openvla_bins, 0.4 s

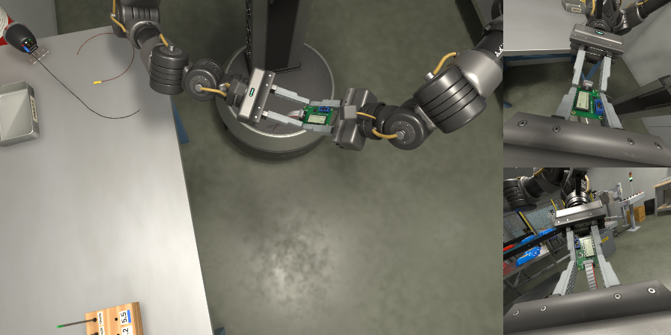R 100 -115 840, 95 32 2, -32 94 -13, 39. L 128 -106 838, -71 -14 69, 31 -94 13, 39. Camera 961, 0 -28 -96

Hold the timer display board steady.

128 128 128 128 130 128 113 128 128 127 128 128 128 69
